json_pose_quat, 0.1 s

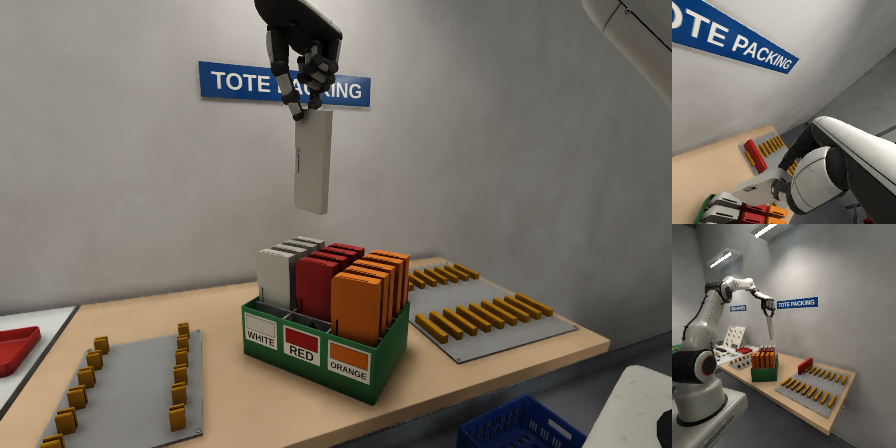R 690 23 452, -5 -8 -100, 14 -99 7, 4, tips 21 49 176, 23 85 177, 9 64 90, -14 61 80, -32 59 72. Base. Camera 146 399 395, 74 -62 -24, -64 -77 2
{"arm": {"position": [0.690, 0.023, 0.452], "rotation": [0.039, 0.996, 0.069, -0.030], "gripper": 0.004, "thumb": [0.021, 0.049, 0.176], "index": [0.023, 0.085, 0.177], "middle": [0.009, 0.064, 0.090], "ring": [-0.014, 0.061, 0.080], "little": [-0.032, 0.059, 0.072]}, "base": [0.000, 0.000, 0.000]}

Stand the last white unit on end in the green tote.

{"arm": {"position": [0.682, 0.075, 0.453], "rotation": [0.037, 0.992, 0.105, -0.058], "gripper": 0.000, "thumb": [0.024, 0.073, 0.168], "index": [0.026, 0.061, 0.169], "ring": [-0.014, 0.060, 0.079], "little": [-0.030, 0.059, 0.073]}}
